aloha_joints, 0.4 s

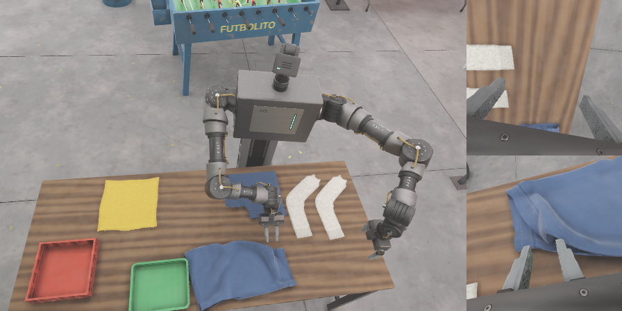R joints 64 1 -103 93 -62 -74 161, 521 37 873, 74 11 -67, 15 -99 0, 34. L joints 108 41 -121 79 -74 17 38, 584 409 1051, 0 0 -100, 100 1 0, 108. Torso joints 821. Base. Camera 1009 -239 2239, -57 5 -82, -2 100 8
[1.884, 0.712, -2.106, 1.382, -1.296, 0.293, 0.658, 0.98, 1.122, 0.009, -1.806, 1.629, -1.087, -1.292, 2.812, 0.31, 0.821, 0.000, 0.000, 0.000]

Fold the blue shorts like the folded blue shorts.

[1.884, 0.712, -2.106, 1.381, -1.296, 0.294, 0.658, 0.98, 1.148, 0.008, -1.921, 1.537, -0.771, -1.212, 2.601, 0.31, 0.821, 0.000, 0.000, 0.000]
